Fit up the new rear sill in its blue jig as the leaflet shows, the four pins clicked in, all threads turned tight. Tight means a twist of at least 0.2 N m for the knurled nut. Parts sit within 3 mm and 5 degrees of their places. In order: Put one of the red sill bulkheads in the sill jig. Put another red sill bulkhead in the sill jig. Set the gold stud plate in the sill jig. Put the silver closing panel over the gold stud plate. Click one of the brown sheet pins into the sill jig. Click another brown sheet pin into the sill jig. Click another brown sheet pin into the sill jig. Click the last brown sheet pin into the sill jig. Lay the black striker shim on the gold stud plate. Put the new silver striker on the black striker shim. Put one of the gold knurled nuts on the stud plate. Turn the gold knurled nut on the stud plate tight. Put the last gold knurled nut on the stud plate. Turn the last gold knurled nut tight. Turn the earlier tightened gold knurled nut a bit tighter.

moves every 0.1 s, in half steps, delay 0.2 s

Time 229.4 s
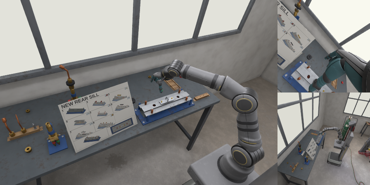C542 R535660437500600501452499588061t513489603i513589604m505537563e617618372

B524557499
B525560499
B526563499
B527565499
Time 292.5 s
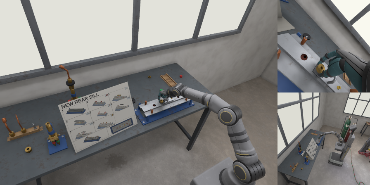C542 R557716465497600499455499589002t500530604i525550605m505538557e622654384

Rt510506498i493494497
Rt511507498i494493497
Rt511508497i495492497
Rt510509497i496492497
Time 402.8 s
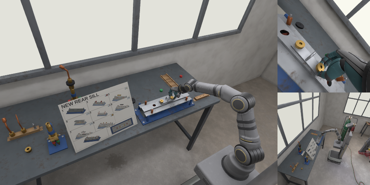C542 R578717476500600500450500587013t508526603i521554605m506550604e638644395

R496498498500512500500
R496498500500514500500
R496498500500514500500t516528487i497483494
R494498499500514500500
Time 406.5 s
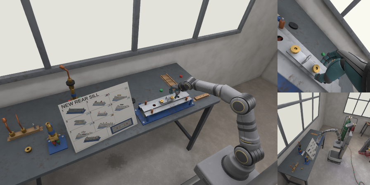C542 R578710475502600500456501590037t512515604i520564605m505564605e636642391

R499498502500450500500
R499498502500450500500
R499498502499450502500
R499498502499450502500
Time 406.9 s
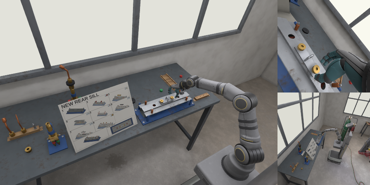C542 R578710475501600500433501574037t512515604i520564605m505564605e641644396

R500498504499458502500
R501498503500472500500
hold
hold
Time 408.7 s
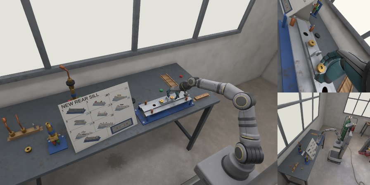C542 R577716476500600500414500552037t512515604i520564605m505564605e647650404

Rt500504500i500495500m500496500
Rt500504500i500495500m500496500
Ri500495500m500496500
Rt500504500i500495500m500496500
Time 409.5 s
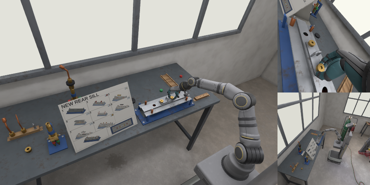C542 R577716476500600500414500552021t513521605i521555606m505554605e647650404

Rt500501500i500498500m500500499
Rt501510498i500494498m500497498
Rt501515496i499491497m500494497
Rt501515496
Rt502517495i499490497m499492497
Rt502519494i499489497
Rm499491496
Rt503521493i498488496m500491496
Rt503522493i497487496m500490496
R501498498500502500500t503523492
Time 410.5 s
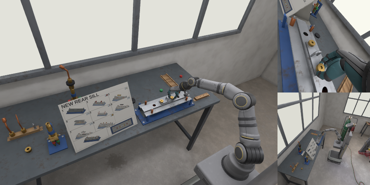C542 R577716476500600500414500552016t512523604i521553605m505551604e647650404

R500498500500512500500
R500498500500522500500i498486495m500489495
R500498500500532500500t504523491
R500500500500536500500
R500500500500538500500t506526489i498485494m499488494
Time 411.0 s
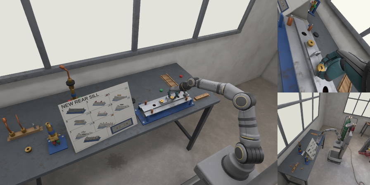C542 R577716476500600500418500557016t511524604i520553606m506551605e647649403

R501500498500538500500t507528488m498487493
R503498499500538500500m498486493
R502498501500538500500t509528488
R502498501500538500500t511528489i496486495
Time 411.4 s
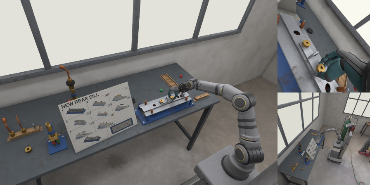C542 R577717475500600500431500573015t508524604i521552605m506552605e642646399

R502498501500538500500
R502498501500532500500t513528489
R502498501500524500500
R502498501500518500500t515528488
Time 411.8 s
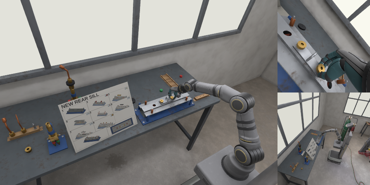C542 R577716475500600500447500585014t506524603i521551605m506552605e637644395

R500498500500514500500
R500498500500514500500t516528488i496485494
R500498500500514500500
R502500501500498500500t517528487
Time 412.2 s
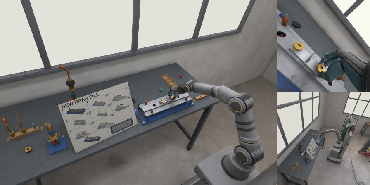C542 R577716476500600500456500590014t506525603i521552605m505551605e634643393

hold
Rt516528487i497483493m499491495
Rt515527488m499493497
R493498496
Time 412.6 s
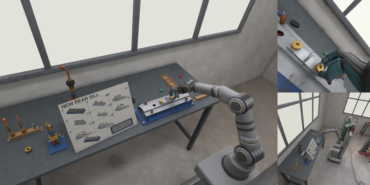C542 R578717476500600500456500590011t510526603i519553606m505546603e634643393

R500500500
Rm500496498
hold
Ri498480492m501501501
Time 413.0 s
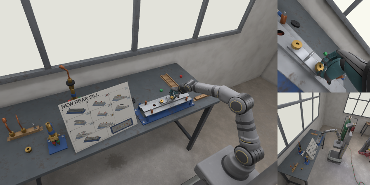C542 R579717476500600500456500590009t512526604i519553606m504543602e635643393

hold
Rt506514496i499490497
Rt499500500i499500500m500499499
R494500499t500499500i499501500m499500499
Rt500499500i499502500m499501500
Rt501499500i500502500m500503500
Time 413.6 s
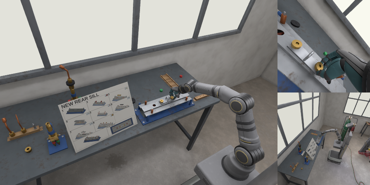C542 R579716476500600500456500590010t512525604i520554606m505542602e635643393

Rt501498500i500503500m500504501
Rt502492500i500507500m500516503
Rt502491500i500505500m500521504
Rt502494500i501503499m501522503
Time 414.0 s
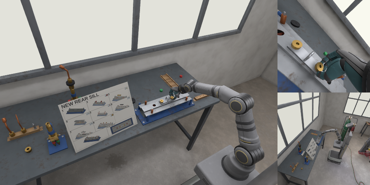C542 R579717476500600500456500590015t511523604i519558606m504543601e635643393

Rt501499500m501508501
Rm501500501
hold
R498500499500488500500
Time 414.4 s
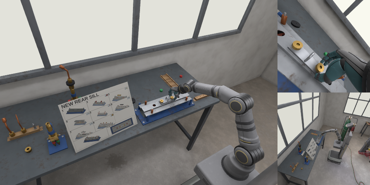C542 R578717476500600500456500590034t513516604i520561605m505564605e634643393

R493498496500468500500
R491498495500448500500
R491498495500436500500
R493498496500432500500
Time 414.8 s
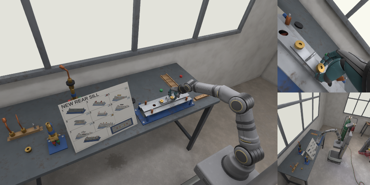C542 R577717476500600500448500585032t513517604i520562605m505561605e636644394

R495496497500430500500
R498496499499442502500
R500496500499462502500
hold
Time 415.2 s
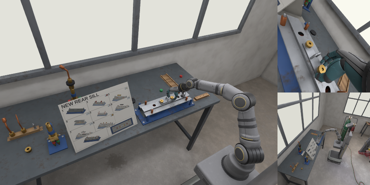C542 R576716475501600500421500561032t513517604i520562605m505561605e643647400

hold
hold
hold
Rt500502501i500498501m500497500
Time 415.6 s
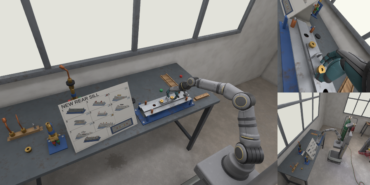C542 R576716475500600500414500551032t513517604i520562605m505561605e647650404

Rt500504501i500496501m500495500
Ri500495500m500495500
Rt499506500i500493500m500494500
Rt499500500i500493500m500494500
R499500502i500494500m500494500
Rt500500499i500493499m500499499
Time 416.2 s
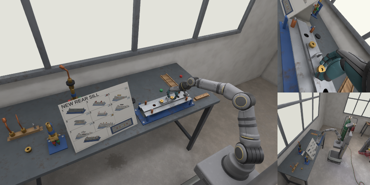C542 R576716475500600500414500551024t513519605i520557606m505556606e647650404

Ri500493499m500500499
Rt500504499i500497500m500498499
Rt501514497i499496498m500493498
Rt501521495i498493497m500490497
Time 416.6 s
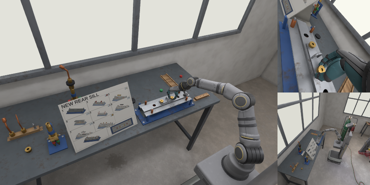C542 R576716475500600500414500551021t513518605i520550606m505554605e646650404

Rt502523494i498491496m499490496
Rt502523493m499489495
Rt502524492i498490496m499488495
Rt501526491i497489496m500487494
Rt500528489i497488495m500486493
Rt500529489i497487495m499485493
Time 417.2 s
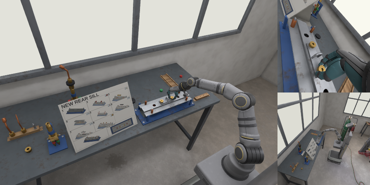C542 R576716475500600500414500551016t515521604i520549605m505552605e646650404

hold
Ri498489495
R503498504500506500500
R503498504500518500500
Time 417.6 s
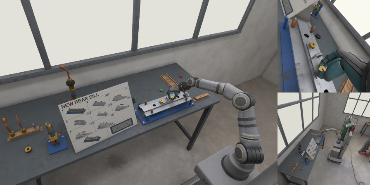C542 R576716474500600500414500551014t515522604i519547605m504552605e646650404

R503498504500528500500
R503498504500534500500t499528488m501485492
R503498504500538500500
R503498504500538500500
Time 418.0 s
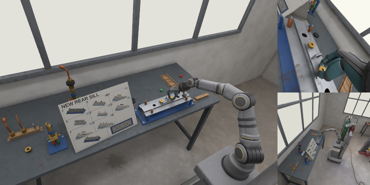C542 R576716474500600499419500559014t514523604i520547604m503552605e645648402

R503498504500540500500
R504498505502540501500
R504498505502540501500
R504498505501540498500t504527489i498492496m499482491
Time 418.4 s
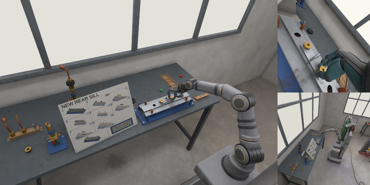C542 R576716474500600499433500574014t511523604i520546604m505553605e641645398

R504498505500540500500
R504498505500540500500
R506498505500540500500
R506498505500540500500t508527490i499494498
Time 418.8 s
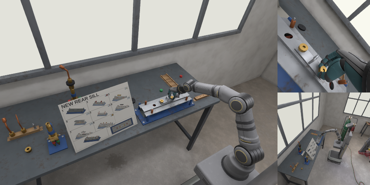C542 R575716474500600500450500586013t508523604i519545603m503554605e636644394

R507496504501536498500
R507496504501528498500t511527490m501481490
R502500501500496500500
hold
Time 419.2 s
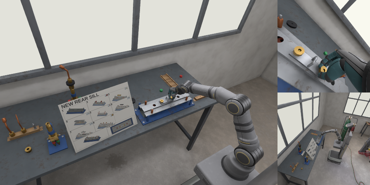C542 R575716474499600500467500594012t506524603i519543603m503554606e630643391

hold
Rt512527489i499496498m501480489
hold
Rt509521493i499497499m500484493
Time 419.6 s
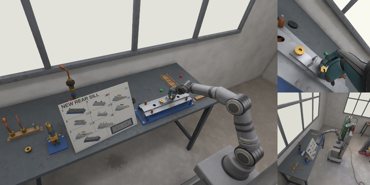C542 R575716474499600500463500593012t507523604i519543603m503554605e631643391

Rt502507499i499499500m497493498
Rt498500500i499500500m496500500
Rt499499500i500501500m498501500
Rt500499500i500502500m499502500
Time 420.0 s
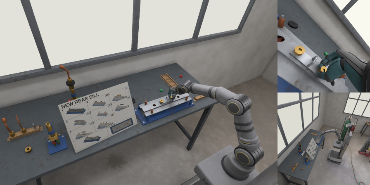C542 R575716474499600500463500593014t508523604i519544604m505554606e631643391

R504500502t501498500i500503500m499502500
Rt502495500i501509501m499506500
Rt504491500i501519501m500512500
Rt504494500i501521500m501509499
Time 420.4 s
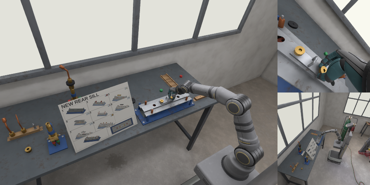C542 R575716474499600500464500593018t507520604i519546604m503557606e631643391

Rt504497500i500512500m502503499
Ri500503501m502499500
Ri500499501
R500494500
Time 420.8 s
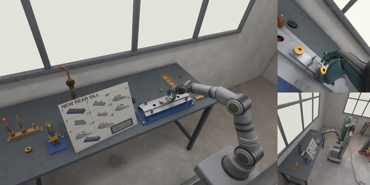C542 R575716475499600500464500593039t511514604i520566604m504566605e631644391

R500476500
R498454499500498500500
R490440493500492500500
R480440487500482500500
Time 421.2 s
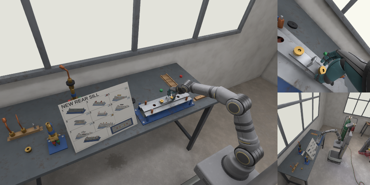C542 R575715474499600500464500593038t512514604i520564605m505565606e631643391

R473456483500470500500
R469470482500460500500
R465484480500454500500
R462492478500452500500
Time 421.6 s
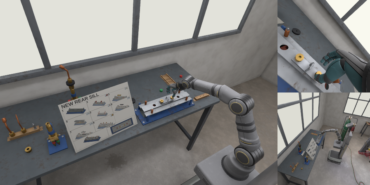C542 R572706472499600500454500589038t512514604i520564605m505564606e633642390

R458494476500450500500
R458496476500450500500
R460498477500450500500
R464502479499452502500
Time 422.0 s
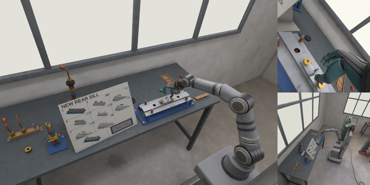C542 R566705469500600500432500574038t512514604i520564605m505564606e635643392

R467512481499458502500
R473524483499468502500
R479534489
R489536494500492500500
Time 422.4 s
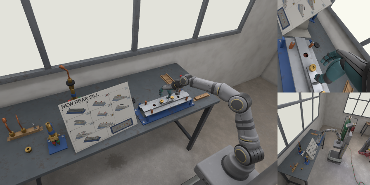C542 R560706465500600500416500554038t512514604i520564605m505564606e636645397

R496526498
hold
hold
hold
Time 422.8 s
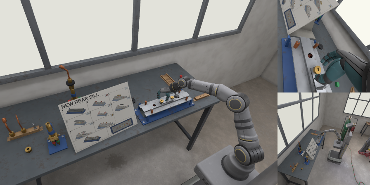C542 R558711464500600500413500549038t512514604i520564605m505564606e636648399

R500500500
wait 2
R496512503500498500500
R495524504
R494530503
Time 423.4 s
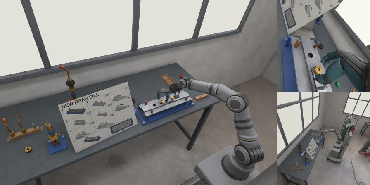C542 R558711464500600500413500549038t512514604i520564605m505564606e636648399

R496526503
R499518502
hold
hold
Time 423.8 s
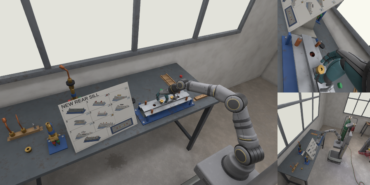C542 R557715465500600500413500549038t512514604i520564605m505564606e635649400

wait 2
Rt501504501i500495500m500495500
hold
Rt500504501i500495500m500494500
Rt500505500i500495500m500494500
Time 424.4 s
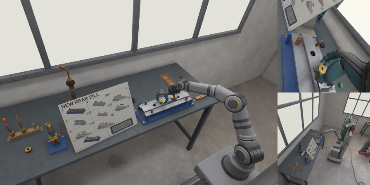C542 R557716465500600500413500549036t512515604i520564605m505564606e635650401

Rt500506500i500495500m500494500
Rt500506500i500494500m500494500
Rt500501500i500494500m500494500
Ri500494500m500499500
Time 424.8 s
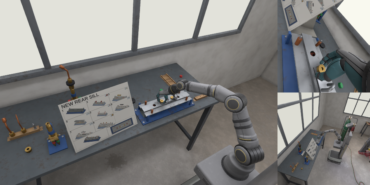C542 R557716465500600500413500549024t513520605i520557605m505556606e635650401

Rt500505499i500499500m500498499
Rt501516496i499495498m500494497
Rt502526491i498490496m499488495
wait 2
Rt504523492i498489496m500489495
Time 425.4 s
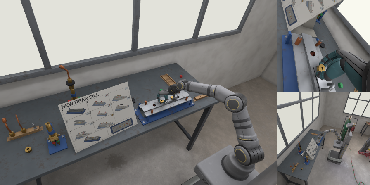C542 R557716465500600500413500549018t512523605i520553605m505553606e635650401

Rt504524492
Rt504525491i498488496m500488495
Rt504526490
Rt504527490
R500498500500502500500t504528489i497488495m499487494
R500498500502512501500t505529488i497487494m499486493
R500498500502522501500i497486495
R500498500500532500500t505530488i498486495
R499498502500536500500t505530487
